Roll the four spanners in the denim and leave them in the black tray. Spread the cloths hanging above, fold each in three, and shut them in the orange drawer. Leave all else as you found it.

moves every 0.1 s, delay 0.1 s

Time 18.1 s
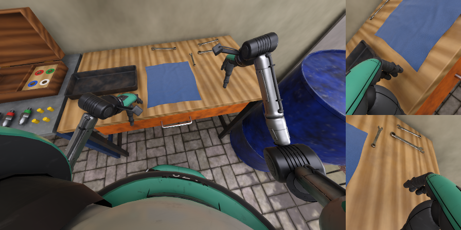C560 R560596355500600499519501598096t515488623i521606624m504606625r487607622l472604602e578588260 L456612320499600500482500402096t515512623i521394624m504394625r487393622l472396602e410594228 E510553

hold
E498490
E493466
E485432
E478399
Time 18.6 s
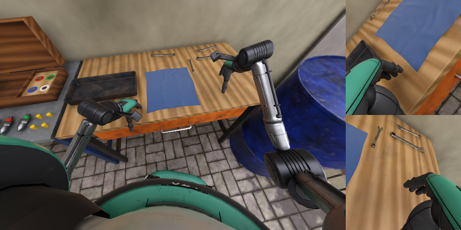C556 R558597355500600499517501599096t515488623i521606624m504606625r487607622l472604602e578589261 L455613318499600500483500401096t515512623i521394624m504394625r487393622l472396602e410595226 E509549

E473378
E473373
E476387
E482417
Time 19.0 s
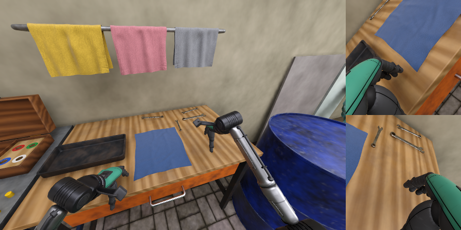C529 R544607356500600499507501600096t515488623i521606624m504606625r487607622l472604602e574598264 L446623309499600500494500400096t515512623i521394624m504394625r487393622l472396602e411605212 E503521

hold
hold
hold
hold
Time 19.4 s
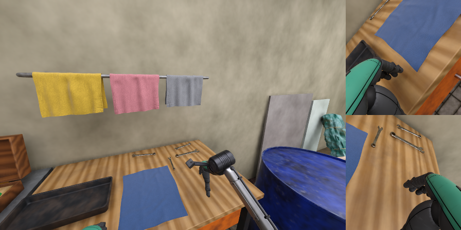C516 R538612357500600499502501600096t515488623i521606624m504606625r487607622l472604602e572603267 L442628306499600500498500400096t515512623i521394624m504394625r487393622l472396602e412610207 E500509

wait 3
E500506
E500528
E500561
E500596
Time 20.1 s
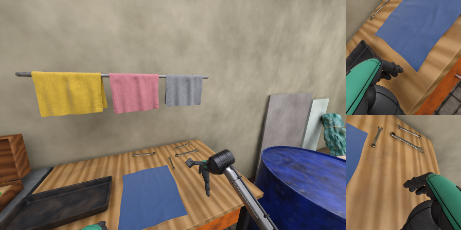C517 R538611357500600499502501600096t515488623i521606624m504606625r487607622l472604602e572603267 L442627306499600500499500400096t515512623i521394624m504394625r487393622l472396602e412609207 E500510

E500620
E500629
E500620
E500594
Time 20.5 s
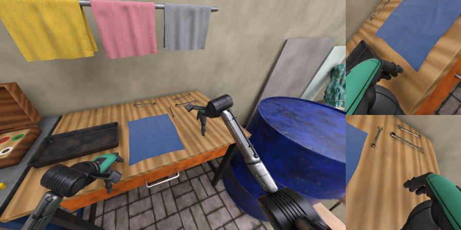C542 R538602359500600499502501600096t515488623i521606624m504606625r487607622l472604602e572593269 L442618308499600500498500400096t515512623i521394624m504394625r487393622l472396602e412600209 E500535

E500558
hold
hold
hold
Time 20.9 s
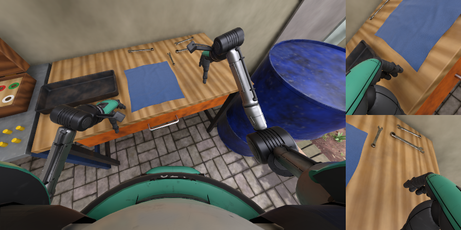C561 R538596363500600499502501600096t515488623i521606624m504606625r487607622l472604602e572587273 L442612312499600500499500400096t515512623i521394624m504394625r487393622l472396602e412594213 E500554

hold
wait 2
L500495503
L500488508
L500481513
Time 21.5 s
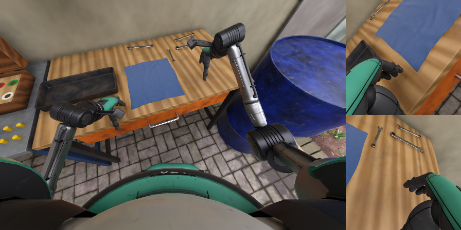C562 R538596363500600499502501600096t515488623i521606624m504606625r487607622l472604602e572587274 L442611312499600501499500400096t515512623i521394624m504394625r487393622l472396602e412594214 E500554

L500475517
L499472519
L499472520
L500472520
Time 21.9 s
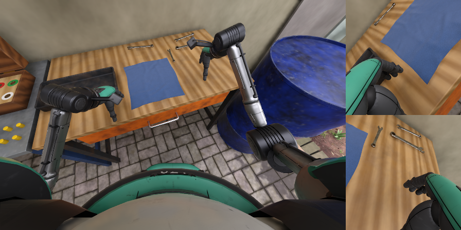C562 R538596363500600499502501600096t515488623i521606624m504606625r487607622l472604602e572587273 L442602319499600500499500400096t515512623i521394624m504394625r487393622l472396602e411596227 E500554

L500473519
L500478515
L500484510
L500492505
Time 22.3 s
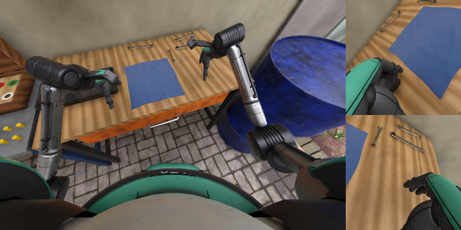C562 R538596363500600499502501600096t515488623i521606624m504606625r487607622l472604602e572587273 L442591326499600500499500400096t515512623i521394624m504394625r487393622l472396602e412595242 E500554

L500497501
hold
hold
hold
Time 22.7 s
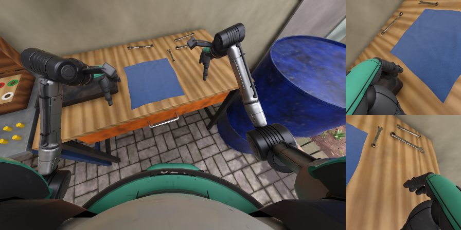C562 R538596363500600499502501600096t515488623i521606624m504606625r487607622l472604602e572587274 L442589327499600500499500400096t515512623i521394624m504394625r487393622l472396602e412595245 E500554

B503497503
B509493508
B516487514
B522483519
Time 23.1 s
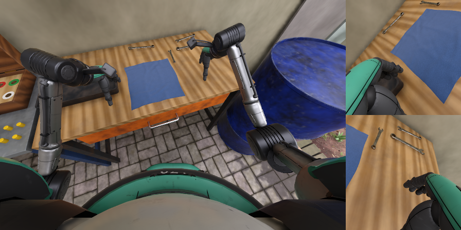C561 R538595364500600500502500600096t515488623i521606624m504606625r487607622l472604602e572587273 L442589328500600501499501400096t515512623i521394624m504394625r487393622l472396602e412595245 E500554

B528478524
B533474528
B537471531
B539469534
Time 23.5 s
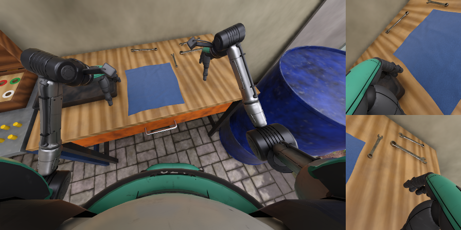C562 R538596364500600500502500600096t515488623i521606624m504606625r487607622l472604602e571587271 L442589328500600501499501400096t515512623i521394624m504394625r487393622l472396602e411595244 E500554

B542468536
B543467538
B543467537
B542467536
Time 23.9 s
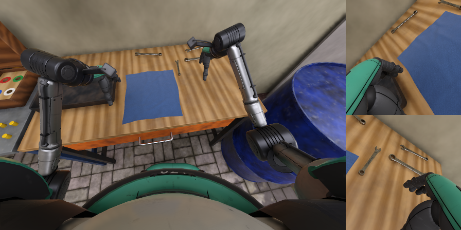C562 R538596363500600499502501600096t515488623i521606624m504606625r487607622l472604602e571587270 L442589327499600500499500400096t515512623i521394624m504394625r487393622l472396602e410595244 E500554

B540469534
B537471532
B532475528
B528479524
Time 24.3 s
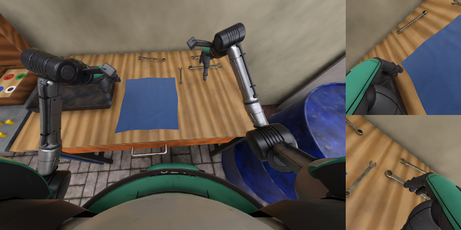C562 R538596363500600499502501600096t515488623i521606624m504606625r487607622l472604602e571587271 L442589327499600500499500400096t515512623i521394624m504394625r487393622l472396602e410595244 E500554

B522483519
B516487514
B509492508
hold
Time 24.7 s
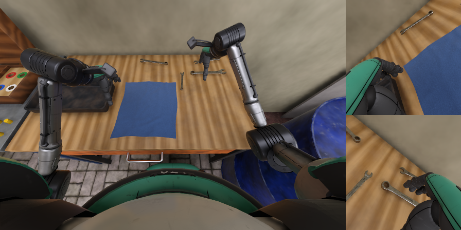C562 R538596363500600499502501600096t515488623i521606624m504606625r487607622l472604602e571587272 L442589327499600500499500400096t515512623i521394624m504394625r487393622l472396602e411595244 E500555

hold
hold
hold
hold
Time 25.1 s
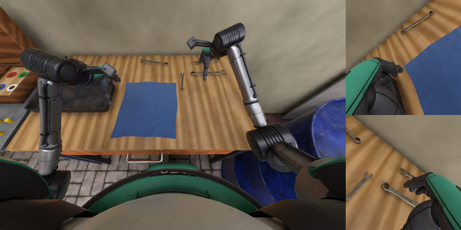C562 R538596364500600500502500600096t515488623i521606624m504606625r487607622l472604602e572587274 L442589328500600501499501400096t515512623i521394624m504394625r487393622l472396602e412595245 E500554

hold
Ri499500500m500496500
Ri497500500m500476497r500484501l500495502
Ri496500500m501450480r500456492l502471507
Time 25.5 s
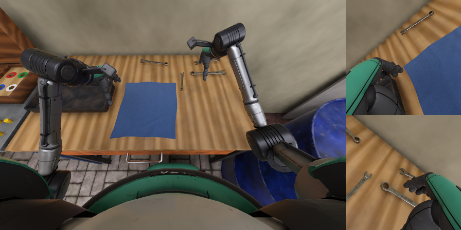C562 R538596363500600499502501600096t515488623i520606624m504603625r487606622l472604602e572587273 L442589327499600500499500400096t515512623i521394624m504394625r487393622l472396602e412595245 E500554

Ri495500500m502447456r502439465l506443491
Rm502468458r503455448l507443463
Rm501489476l504470455
Rl500494469
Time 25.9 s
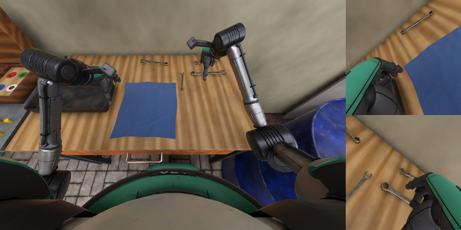C562 R538596363500600499502501600072t515488623i515605624m506545581r490540578l479539581e572587273 L442589327499600500499500400096t515512623i521394624m504394625r487393622l472396602e412595245 E500554

Rm500499495l500500491
Rt500501501i500494502r500501496l501501496
R502500503t500507502i500487502
R505500506t500512501i500484498l500501498
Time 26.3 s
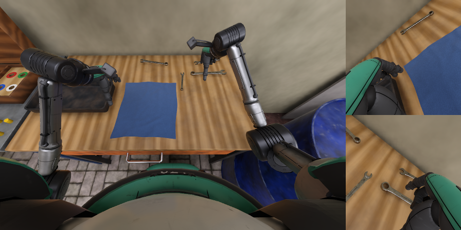C562 R538596363500600499502501600069t515488623i515602625m506544575r490540568l479539561e572587273 L442589327499600500499500400096t515512623i521394624m504394625r487393622l472396602e412595245 E500554

R509500510t500514501i500489495r500500499
R511501513500499500500i500491488
R512502515i501489485
R513504516t500501497i501489489
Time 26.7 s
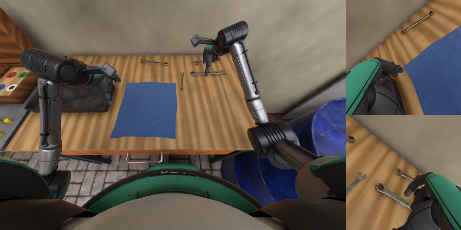C562 R542596368500600499501501600044t515504625i515583616m506543575r490540566l478539560e573586275 L442589327499600500499500400096t515512623i521394624m504394625r487393622l472396602e412595245 E500554

R513505516t500505492i501490494
R512506516501499500500t500511484i501492499
R511506515t501510484
R511507514501499500500t501509490
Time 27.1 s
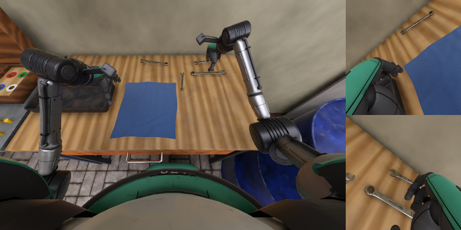C562 R547599375500600499500501600028t516514613i517570608m506543575r490540566l478539560e573583278 L442589327499600500499500400096t515512623i521394624m504394625r487393622l472396602e412595245 E500554

R510508512t501509496
R509509511500499500500t500504499i500498499
R508509511t500503499i501493498m500500498r500500498l501500498
R507509511t500500499i500499500m500500499r500500499l501500500
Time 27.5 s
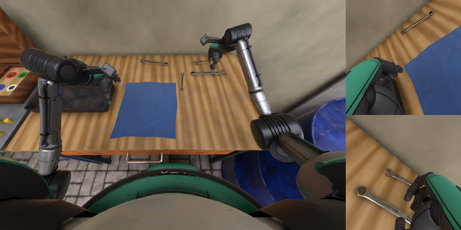C562 R551602380500600499499501600019t516522607i517568608m506543574r490540566l478539560e574582279 L442589327499600500499500400096t515512623i521394624m504394625r487393622l472396602e412595245 E500554

R506512509t500502500i500501500m500500501r500500501
R506513508t501503501i500503501m500500501r500500501l500500501
R505515507i500502500
R504515506
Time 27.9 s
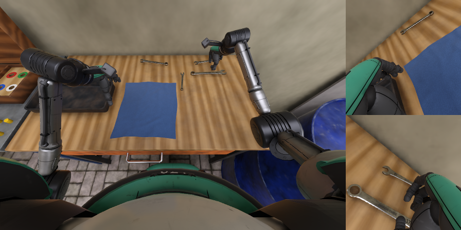C562 R554607384500600499499501600016t517525607i518567608m506543574r490540566l479539560e573581281 L442589327499600500499500400096t515512623i521394624m504394625r487393622l472396602e412595245 E500554

R502513504
R501510503
R501506502t500500499
hold
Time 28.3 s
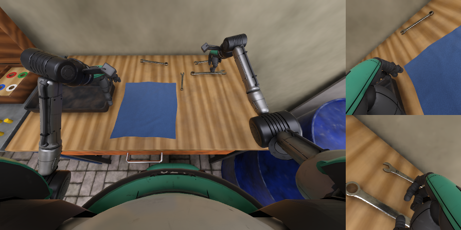C562 R555613386500600499499501600015t517525607i517568607m506543574r490540566l479539560e573581281 L442589327499600500499500400096t515512623i521394624m504394625r487393622l472396602e412595245 E500554

hold
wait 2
R500502499
R500504500
R501507500
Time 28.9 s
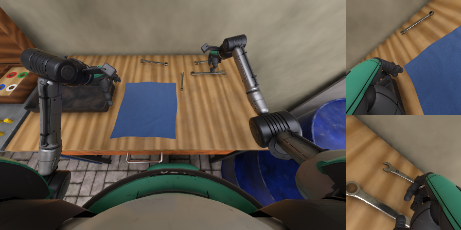C562 R555613386500600500499500600015t517525606i517568607m506543574r490540566l479539560e573581281 L442589327499600500499500400096t515512623i521394624m504394625r487393622l472396602e412595245 E500554

R501508500501499499500
R501510499
R501510499
R501510500
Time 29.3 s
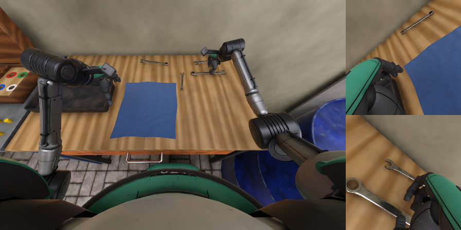C562 R555616386500600500498500600015t517525606i517568607m506543574r490540566l479539560e573581280 L442589327499600500499500400096t515512623i521394624m504394625r487393622l472396602e412595245 E500554

R500509500
R500507500
R501505500
R501502500
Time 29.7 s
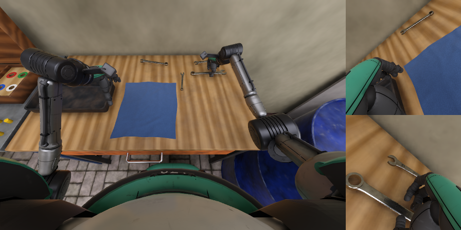C562 R555620386500600500498500600015t517525606i517568607m506543574r490540566l479539560e572582279 L442589327499600500499500400096t515512623i521394624m504394625r487393622l472396602e412595245 E500554

hold
hold
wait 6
R499500499
R499501499
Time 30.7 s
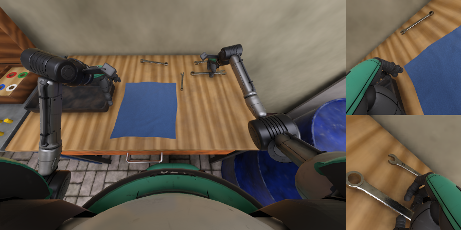C562 R556621386500600500498500600015t517525606i517568607m506543574r490540566l479539560e572582279 L442589327499600500499500400096t515512623i521394624m504394625r487393622l472396602e412595245 E500554

hold
R500501500
hold
hold
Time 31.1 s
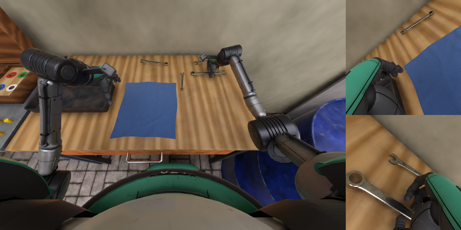C562 R555622386500600500498500600015t517525606i517568607m506543574r490540566l479539560e572582279 L442589327499600500499500400096t515512623i521394624m504394625r487393622l472396602e412595245 E500554

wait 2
R500500500
R500501500
hold
R500501500
R500501500
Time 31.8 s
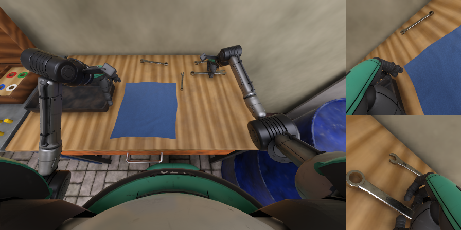C562 R555622386500600500498500600015t517525606i517568607m506543574r490540566l479539560e572582279 L442589327499600500499500400096t515512623i521394624m504394625r487393622l472396602e412595245 E500554

R500501500
R500501500
R500501500
R500501500
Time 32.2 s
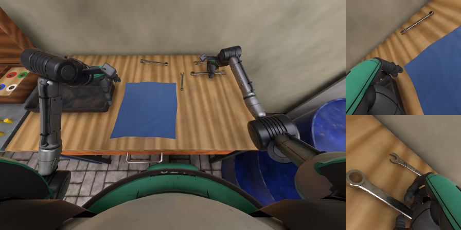C562 R555623386500600500498500600015t517525606i517568607m506543574r490540566l479539560e572583279 L442589327499600500499500400096t515512623i521394624m504394625r487393622l472396602e412595245 E500554

R500501499
R500502499
hold
R501501500
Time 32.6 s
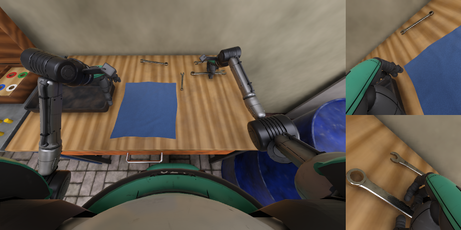C562 R555623386500600500498500600015t517525606i517568607m506543574r490540566l479539560e572583279 L442589327499600500499500400096t515512623i521394624m504394625r487393622l472396602e412595245 E500554

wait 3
R500501500t500505500i500496500
hold
Ri500496501
Ri500496501
